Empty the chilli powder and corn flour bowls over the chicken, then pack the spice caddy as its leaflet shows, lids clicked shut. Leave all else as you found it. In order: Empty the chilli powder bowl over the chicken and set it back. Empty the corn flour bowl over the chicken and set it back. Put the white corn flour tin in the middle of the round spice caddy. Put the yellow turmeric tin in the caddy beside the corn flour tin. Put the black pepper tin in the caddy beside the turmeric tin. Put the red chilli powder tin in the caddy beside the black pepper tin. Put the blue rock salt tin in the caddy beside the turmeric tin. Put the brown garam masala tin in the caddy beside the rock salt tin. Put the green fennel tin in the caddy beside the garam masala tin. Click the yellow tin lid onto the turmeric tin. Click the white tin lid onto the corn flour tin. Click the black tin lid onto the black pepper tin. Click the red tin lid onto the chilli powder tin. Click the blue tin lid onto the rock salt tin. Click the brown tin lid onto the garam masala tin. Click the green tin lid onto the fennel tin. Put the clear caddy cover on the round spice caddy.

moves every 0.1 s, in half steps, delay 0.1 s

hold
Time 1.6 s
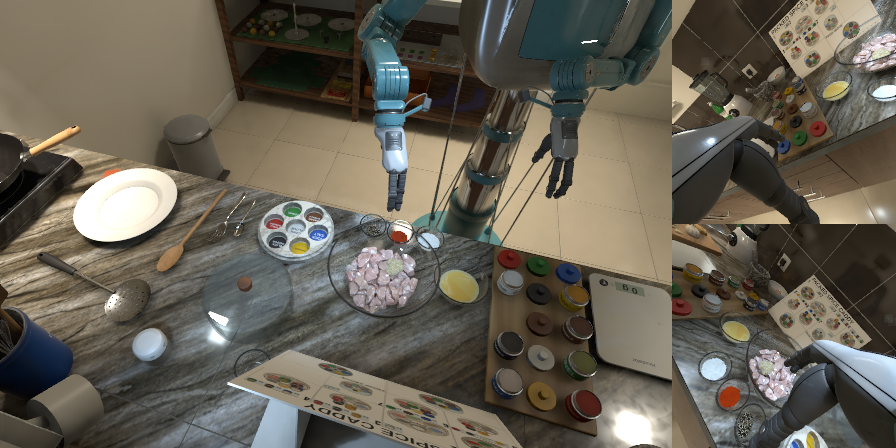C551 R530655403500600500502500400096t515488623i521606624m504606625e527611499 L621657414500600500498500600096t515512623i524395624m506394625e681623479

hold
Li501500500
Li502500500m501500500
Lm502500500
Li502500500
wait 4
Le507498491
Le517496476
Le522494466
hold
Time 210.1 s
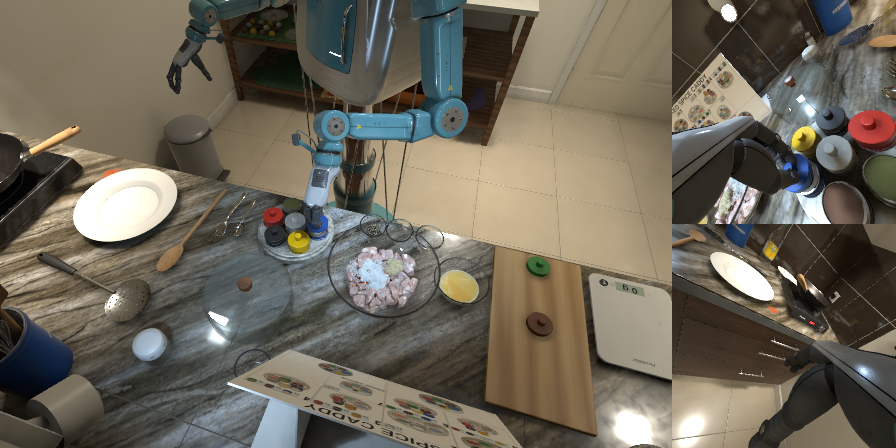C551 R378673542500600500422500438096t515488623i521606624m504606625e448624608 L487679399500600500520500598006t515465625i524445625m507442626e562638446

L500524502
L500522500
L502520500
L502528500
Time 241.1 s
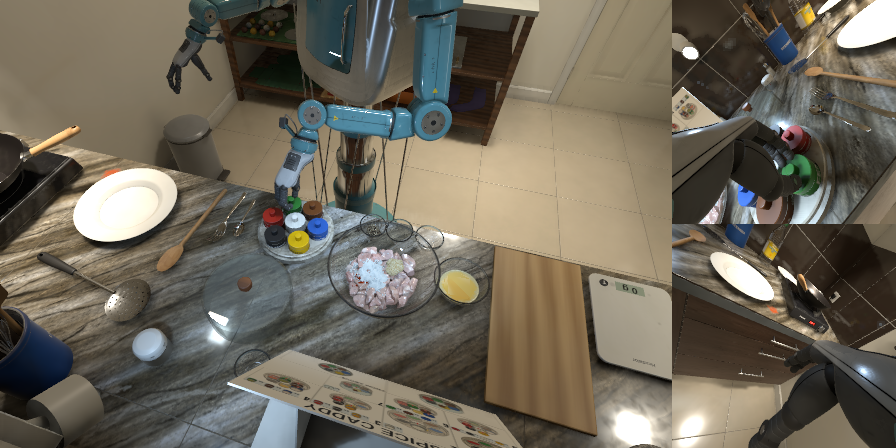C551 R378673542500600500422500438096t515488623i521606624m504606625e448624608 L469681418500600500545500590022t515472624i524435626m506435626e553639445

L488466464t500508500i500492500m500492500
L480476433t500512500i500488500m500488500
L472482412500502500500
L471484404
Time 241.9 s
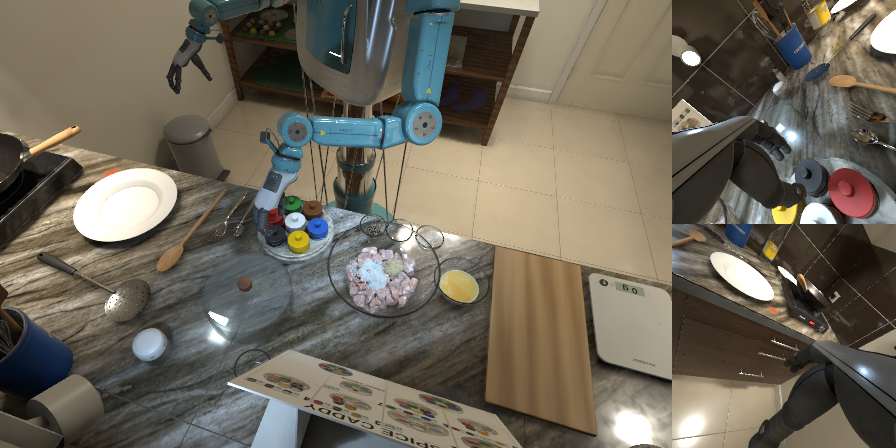C551 R378673542500600500422500438096t515488623i521606624m504606625e448624608 L460672388501600501546499589046t515484624i524423626m506423626e540631429

L471488402498504502500
L469488400
L469488402500502500500
L473488408
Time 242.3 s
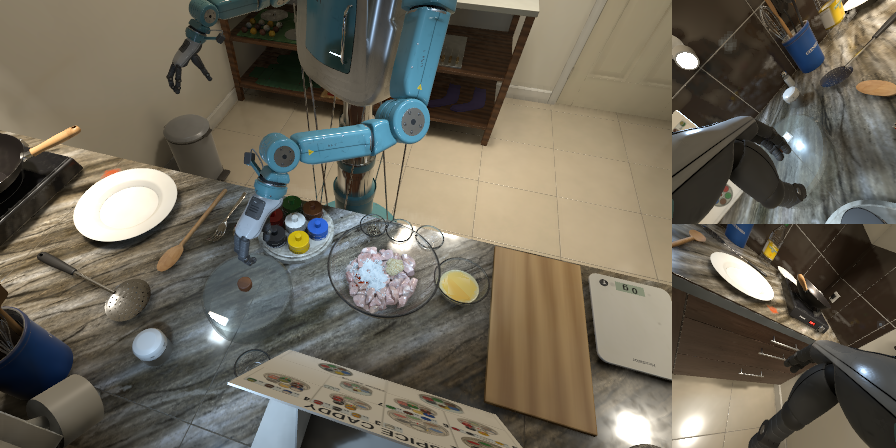C551 R378673542500600500422500438096t515488623i521606624m504606625e448624608 L454669367500600500548499588046t515484624i524423626m506423626e529622421

L478494429
L487500454
L494504479
L497502494
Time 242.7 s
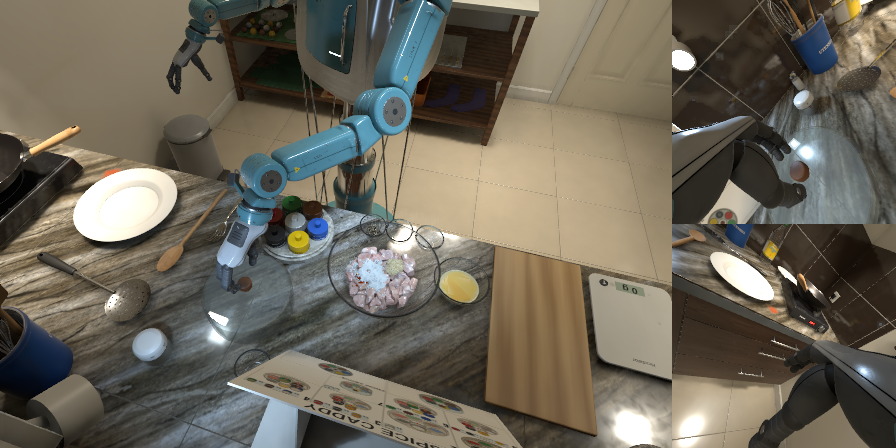C551 R378673542500600500422500438096t515488623i521606624m504606625e448624608 L450668354500600501548499588046t515484624i524423626m506423626e520614417

hold
hold
hold
L500518500
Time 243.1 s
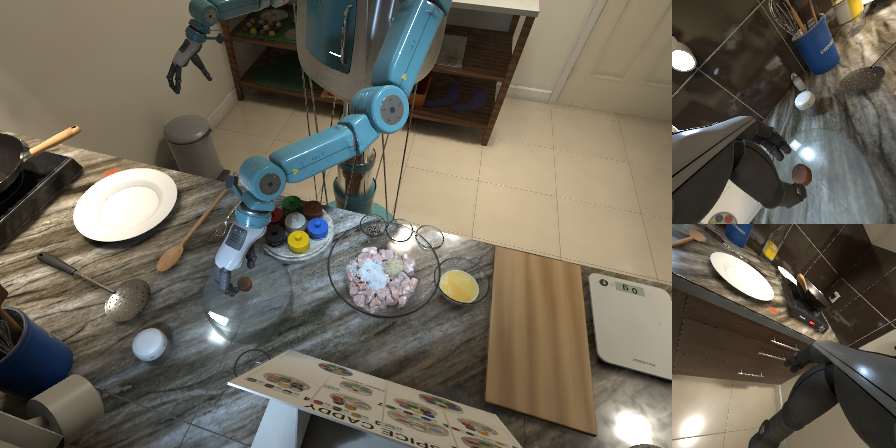C551 R378673542500600500422500438096t515488623i521606624m504606625e448624608 L450669353500600500548500588046t515484624i524423626m506423626e520614417

L500534500
L498540502
L498534500
L500522500
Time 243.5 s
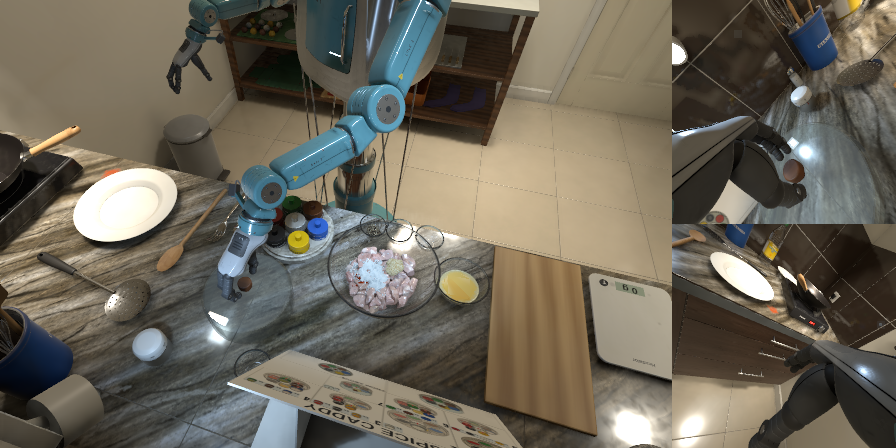C551 R378673542500600500422500438096t515488623i521606624m504606625e448624608 L449676353500600501548499588046t515484624i524423626m506423626e518614419

hold
hold
Lt500497500i500503500m500503500
Lt500491500i500509500m500509500
Lt500488500i500512500m500513500
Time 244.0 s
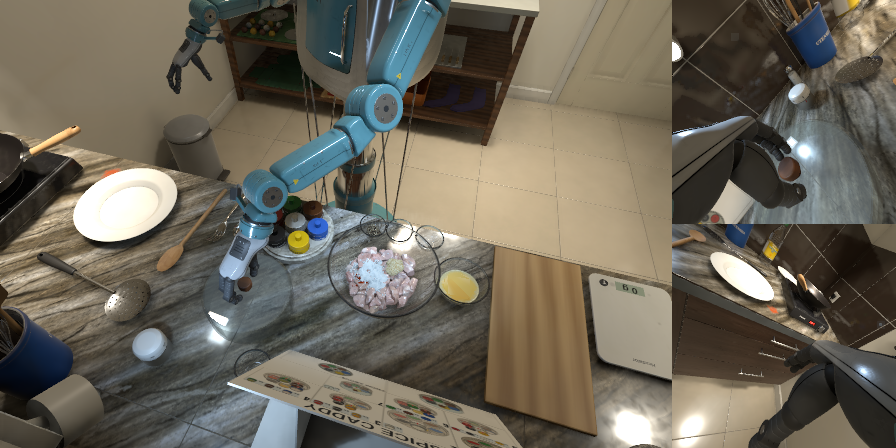C551 R378673542500600500422500438096t515488623i521606624m504606625e448624608 L450677353500600500548500588043t515482624i524424626m506424626e517614419

Lt500489500i500513500m500513500
Lt500490500i500506500m500506500
Lt500501500i500502500m500502499
Lt501491497i499505498m500505497
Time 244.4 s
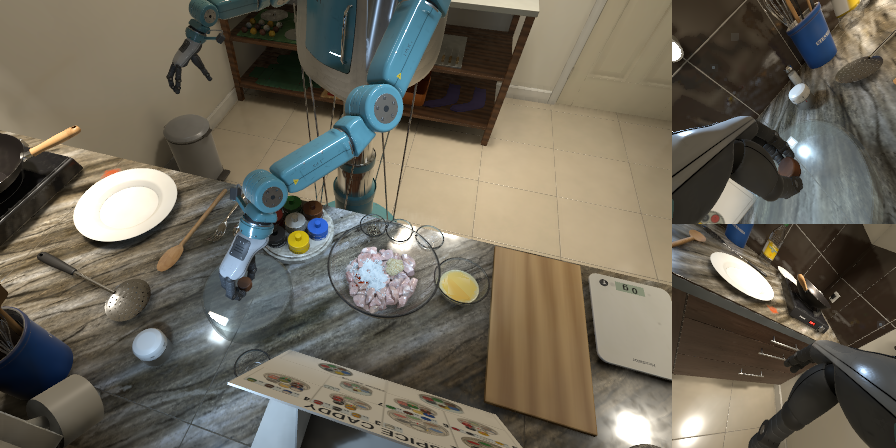C551 R378673542500600500422500438096t515488623i521606624m504606625e448624608 L450677353500600500548500588024t515474625i524435626m506434626e518614419

Lt501482494i498510497m500510496
Lt502474491i498513496m499513495
Li498512496
Lt502474491i498513495m499514494
L500500500i498513496
hold
L500502500
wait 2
L500490500
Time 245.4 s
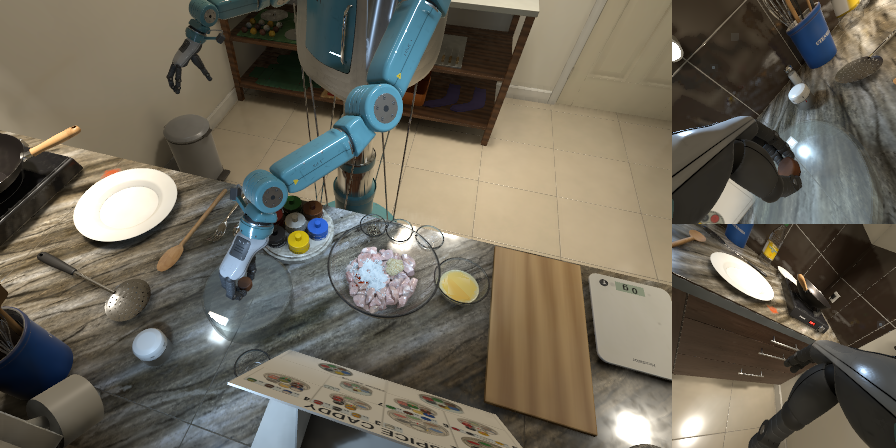C551 R378673542500600500422500438096t515488623i521606624m504606625e448624608 L450677353500600500548500588021t515472624i524436625m506436625e517614419

L500474502
L502448504
L505428513e534504486
L513420530
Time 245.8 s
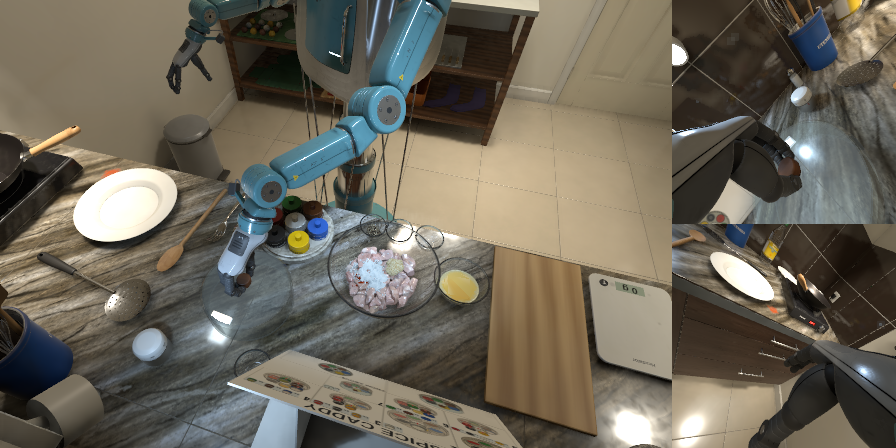C551 R378673542500600500422500438096t515488623i521606624m504606625e448624608 L450670354500600500548500588021t515472624i524436626m506436625e522615417

L524424551
L534444572
L538464585
L541484593
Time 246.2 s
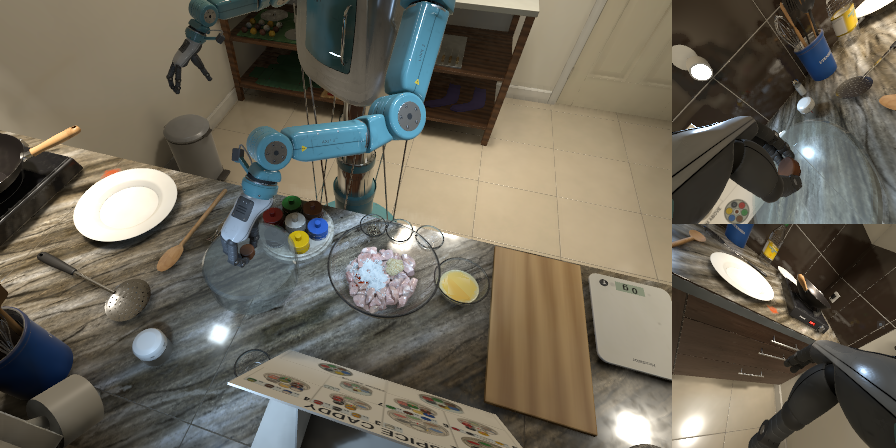C551 R378673542500600500422500438096t515488623i521606624m504606625e448624608 L455657366500600500548500588021t515472624i524436626m506436625e534621419

L543494596
L543500594
L543500594
L541502593
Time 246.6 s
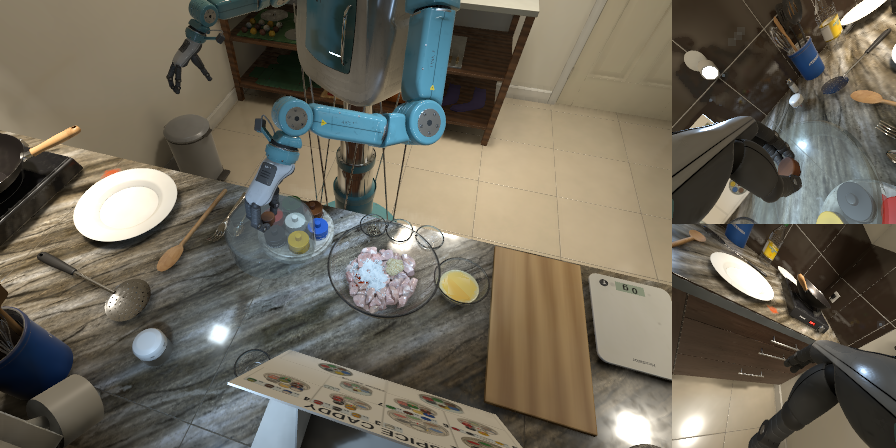C551 R378673542500600500422500438096t515488623i521606624m504606625e448624608 L464655386500600500548500588021t515472624i524436626m506436625e546628425

L540504589
L530508570e535512524
L520512549e524506515
L509508523e513504508
